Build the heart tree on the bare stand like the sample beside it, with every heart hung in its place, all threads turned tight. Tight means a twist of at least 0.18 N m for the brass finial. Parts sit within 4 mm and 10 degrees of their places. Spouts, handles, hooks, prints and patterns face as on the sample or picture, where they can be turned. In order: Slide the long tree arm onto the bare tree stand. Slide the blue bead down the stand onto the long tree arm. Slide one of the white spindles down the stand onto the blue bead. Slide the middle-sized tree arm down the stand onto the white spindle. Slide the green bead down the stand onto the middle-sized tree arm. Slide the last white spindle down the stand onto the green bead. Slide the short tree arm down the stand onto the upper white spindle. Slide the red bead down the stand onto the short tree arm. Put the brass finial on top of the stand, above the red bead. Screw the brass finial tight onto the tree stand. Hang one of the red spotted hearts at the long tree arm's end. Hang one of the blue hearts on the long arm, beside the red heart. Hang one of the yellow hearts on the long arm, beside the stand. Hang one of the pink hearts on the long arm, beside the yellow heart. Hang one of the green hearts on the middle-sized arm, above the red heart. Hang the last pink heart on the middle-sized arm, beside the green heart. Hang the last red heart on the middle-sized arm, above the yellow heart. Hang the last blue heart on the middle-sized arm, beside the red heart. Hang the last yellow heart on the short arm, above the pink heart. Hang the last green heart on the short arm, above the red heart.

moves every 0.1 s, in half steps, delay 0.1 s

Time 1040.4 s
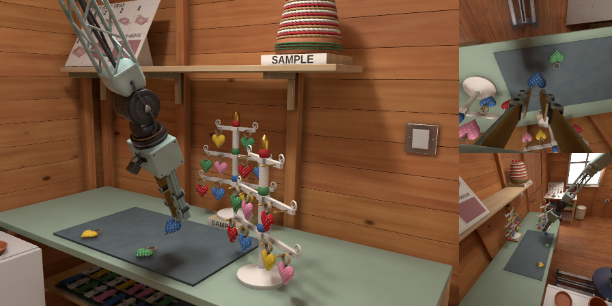C510 R469587525529586542436485575026e405418432

R572478401522514470500
R575476404522514470500
R567472410516516468500
R572474409515518465500
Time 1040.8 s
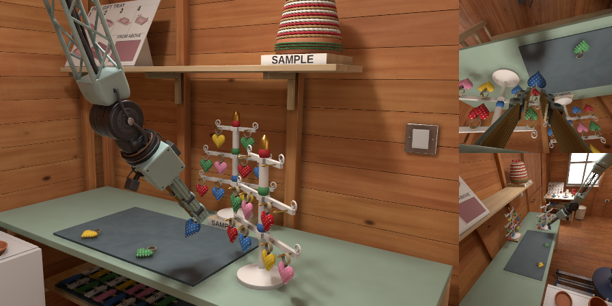C510 R483581505549570551439486578026e410415423

R571474411516518463500
R570472413514518462500
R570474413512520462500
R571476415512520462500
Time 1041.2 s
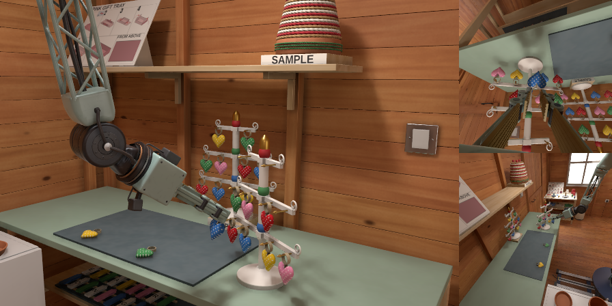C510 R497575486569551551445491583026e418418420

R574478420513518460500
R573484435510516461500
R568488453509514465500
R558496476507512475500
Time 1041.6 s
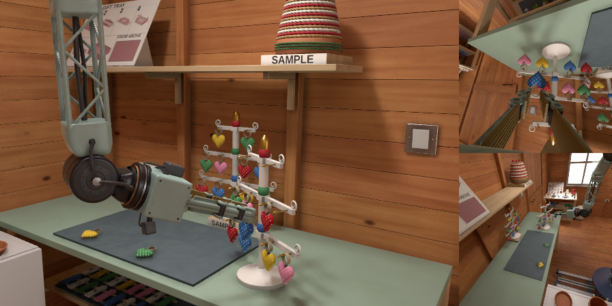C510 R511570471583529547452498588026e431428423

R544500495504508484500
R528504506
R514504507
R506502506
